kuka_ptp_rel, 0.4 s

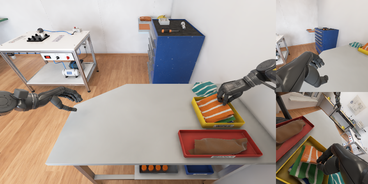R joints 94 47 -117 32 -30 88 66, 537 -451 97, 6 1 -100, 0 100 1, 0, tips 15 34 125, 25 46 124, 4 52 126, -13 47 122, -27 49 109. L joints 109 83 -120 111 125 -22 2, 459 271 171, 4 -65 -76, -98 14 -17, 35, tips 15 -22 125, 21 -72 125, 4 -72 125, -12 -73 122, -27 -75 109. Torso joints 278. Base. Head 0 40. Camera 103 0 574, 73 0 -68, 0 -100 0

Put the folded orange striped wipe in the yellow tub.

R: PTP_REL {A1 -2.22, A2 0.65, A3 0.64, A4 -2.60, A5 -0.12, A6 -1.52, A7 -3.66}
L: GRIP(35.6)
